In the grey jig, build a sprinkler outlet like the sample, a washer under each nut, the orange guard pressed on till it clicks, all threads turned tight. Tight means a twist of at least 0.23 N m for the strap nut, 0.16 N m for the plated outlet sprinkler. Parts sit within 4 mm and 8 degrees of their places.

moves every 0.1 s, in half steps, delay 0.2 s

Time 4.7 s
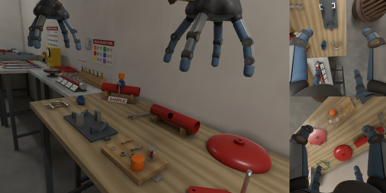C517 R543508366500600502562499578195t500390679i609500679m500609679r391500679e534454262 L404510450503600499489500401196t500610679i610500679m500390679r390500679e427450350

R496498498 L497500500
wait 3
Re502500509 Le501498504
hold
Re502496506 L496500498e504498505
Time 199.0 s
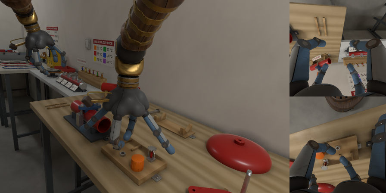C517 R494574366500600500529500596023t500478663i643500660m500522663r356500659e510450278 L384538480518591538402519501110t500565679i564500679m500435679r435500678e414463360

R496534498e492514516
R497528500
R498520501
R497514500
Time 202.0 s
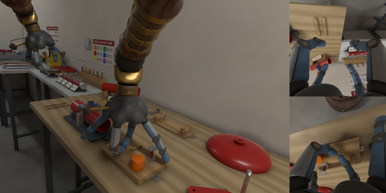C517 R494578366500600500529500596011t500485662i638500664m500515662r368500668e508452279 L384538480518591538402519501110t500565679i564500679m500435679r435500678e414463360

R497494500i494500504m500492495r507500504
R497496500t500506496i493500504r507500504
Ri493500504r506500503
Ri494500504m500491494r505500502
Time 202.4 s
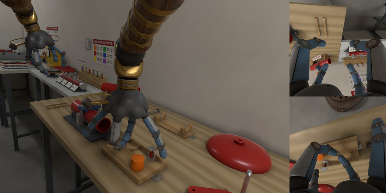C517 R493575366500600500529500596011t500485662i631500669m500515662r377500673e509451278 L384538480518591538402519501110t500565679i564500679m500435679r435500678e414463360

Ri493500504
hold
R496482501i499500500r501500501
R492454503499496498500i499500500e517476502
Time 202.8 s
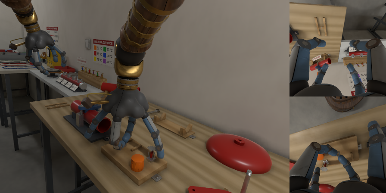C517 R493575366500600500529500596010t500485662i623500674m500515662r383500676e509451278 L384538480518591538402519501110t500565679i564500679m500435679r435500678e414463360

R485438514499482498500i498500500e528462517
R472438529500462500500i497500501e533456537
R459450541500446500500i496500501
R454466545498438501500
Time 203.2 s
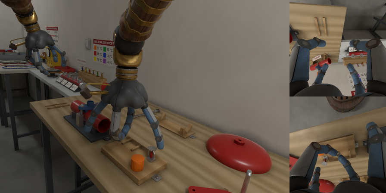C517 R492566368501600500523500597010t500485662i619500676m500515662r384500677e513446279 L384537480518591538402519501110t500565679i564500679m500435679r435500678e414463360

R451480548498436501500
R450486550500436500500
R450490550500438500500e507474588
R449492549500438500500e502474592
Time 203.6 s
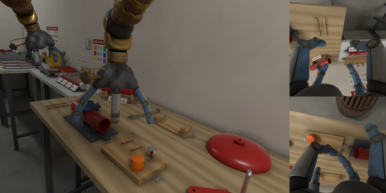C517 R483559377500600500477500597010t500485662i615500677m500515662r384500677e518438293 L384538480518591538402519501110t500565679i564500679m500435679r435500678e414463360

R451492548500438500500e497476588
R449492549500438500500e491478587
R452492549500436500500e487476585
R449494549501436502500e483478583
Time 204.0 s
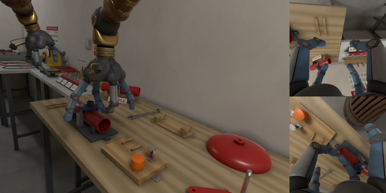C517 R472557389500600500434500575010t500485662i615500677m500515662r384500677e519433313 L384538480518591538402519501110t500565679i564500679m500435679r435500678e414463360

R450492550501438502500
R451492548500438500500
R447492553500444500500
R442494559500454500500
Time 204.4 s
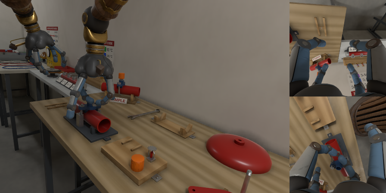C517 R462556400500600500406500534010t500485662i615500677m500515662r384500677e515427332 L384538480518591538402519501110t500565679i564500679m500435679r435500678e414463359

R446498554500468500500e461496567
R459502539e468502547
R475504524
R486506508503500500500
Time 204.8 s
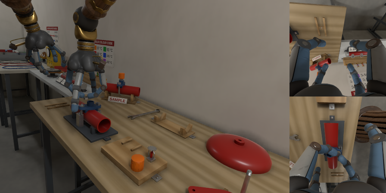C517 R450555412500600499400500498010t500485662i615500677m500515662r384500677e507425349 L383538480518591538402519501110t500565679i564500679m500435679r435500678e414463359

R494504502
R497502500
hold
R499500498
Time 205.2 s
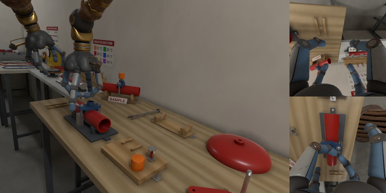C517 R446556416500600500400500497010t500485662i615500677m500515662r384500677e504427352 L383538480518591538402519501110t500565679i564500679m500435679r435500678e414463360

hold
hold
hold
hold
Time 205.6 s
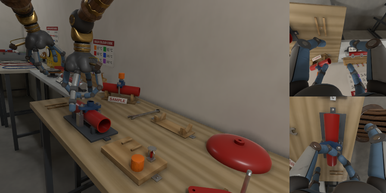C517 R446557416500600500400500497010t500485662i615500677m500515662r384500677e504427352 L383538480518591538402519501110t500565679i564500679m500435679r435500678e414463360

hold
hold
R499500498
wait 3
R498500497
R498506497
R498508497
R498508497
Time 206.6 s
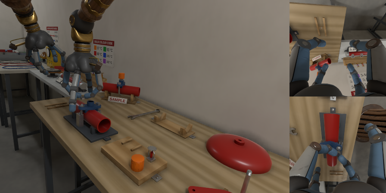C517 R446557416500600500400500497010t500485662i615500677m500515662r384500677e504427352 L383538480518591538402519501110t500565679i564500679m500435679r435500678e414463360

R499510496
R498510494
R498508497
R499508498
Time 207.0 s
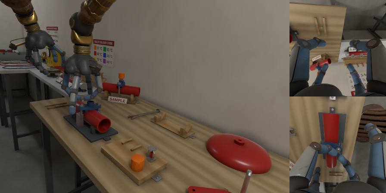C517 R446559415500600500400500497010t500485662i615500677m500515662r384500677e503429352 L383538480518591538402519501110t500565679i564500679m500435679r435500678e414463360

R499508498
R498508497
R498508497
R499508498
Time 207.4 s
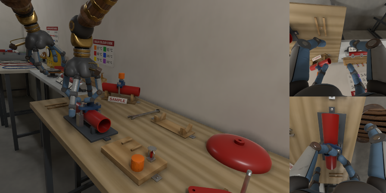C517 R446561415500600500400500497010t500485662i615500677m500515662r384500677e502430352 L383538480518591538402519501110t500565679i564500679m500435679r435500678e414463360

R499498498
hold
hold
hold
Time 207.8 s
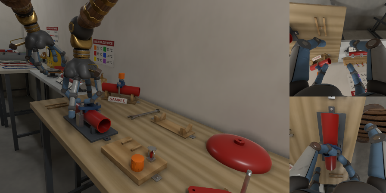C517 R446562415500600500400500497010t500485663i615500677m500515662r384500677e502431351 L383538480518591538402519501110t500565679i564500679m500435679r435500678e414463360

hold
hold
R499498498499536498500
R499498498499574498500
R497500500500586500500e497538470
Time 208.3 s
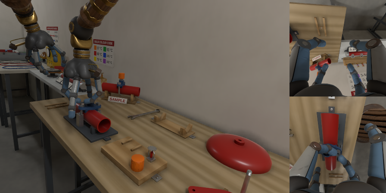C517 R446562415500600500400500497010t500485663i615500677m500515662r384500677e502431351 L383538480518591538402519501110t500565679i564500679m500435679r435500678e414463360

R499500498500586500500
R499500498502584499500
R499500498502584499500e493542468
R497498500502586499500
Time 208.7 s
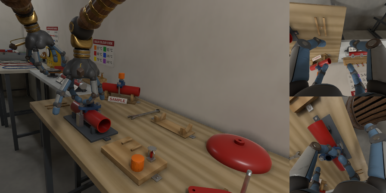C517 R446562415500600499417501556010t500485663i615500677m501515662r384500677e501439345 L383538480518591538402519501110t500565679i564500679m500435679r435500678e414463360

R496500498500586500500e486542468
R496500498500586500500
R499500498502578499500
R497500500502548499500
